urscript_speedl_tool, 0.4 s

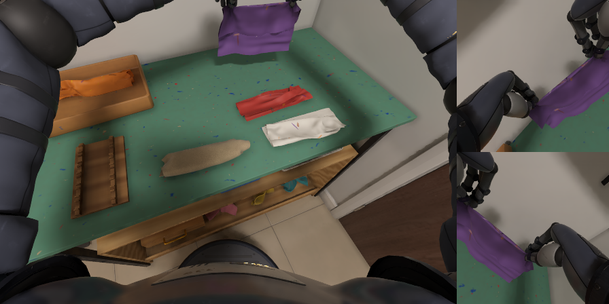R 173 235 636, -11 93 36, -33 -38 87, 0, tips 17 39 126, 22 51 126, 8 50 127, -12 47 122, -28 49 109. L 14 235 606, -2 93 38, -1 38 -93, 0, tips 9 -47 121, 18 -52 125, 3 -56 127, -12 -47 122, -28 -49 109. Base. Head 0 58. Camera 1259, 0 85 53, 100 0 0

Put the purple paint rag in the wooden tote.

speedl(in_tool([0.071, -0.026, -0.013, -0.03, -0.06, 0.17]), a=5) # right
rq_move(255) # right
set_thumb([0.000, 0.000, 0.000]) # right
set_index([0.000, 0.000, 0.000]) # right
set_middle([0.000, 0.000, 0.000]) # right
set_ring([0.000, 0.000, 0.000]) # right
set_little([0.000, 0.000, 0.000]) # right
speedl(in_tool([-0.064, 0.020, -0.009, 0.04, 0.07, 0.16]), a=5) # left
rq_move(255) # left
set_thumb([0.000, 0.000, 0.000]) # left
set_index([0.000, 0.000, 0.000]) # left
set_middle([0.000, 0.000, 0.000]) # left
set_ring([0.000, 0.000, 0.000]) # left
set_little([0.000, 0.000, 0.000]) # left
set_base([0.000, 0.000, 0.000])
set_head([0.00, 0.00])
